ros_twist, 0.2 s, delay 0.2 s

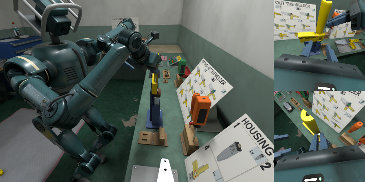R 550 -18 326, 28 65 -71, 92 -40 0, 8. L 438 35 316, 85 -16 -50, -18 -98 0, 44. Base. Camera 651 -580 552, -27 82 -50, 95 30 -3

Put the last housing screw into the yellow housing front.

right_twist: {linear: {x: 0.000, y: 0.000, z: -0.018}, angular: {x: 0.00, y: 0.00, z: 0.00}}
right_gripper: {position: 0.000}
left_twist: {linear: {x: 0.000, y: 0.000, z: 0.000}, angular: {x: 0.00, y: 0.00, z: 0.00}}
left_gripper: {position: 0.044}
cmd_vel: {linear: {x: 0.000, y: 0.000}, angular: {z: 0.00}}
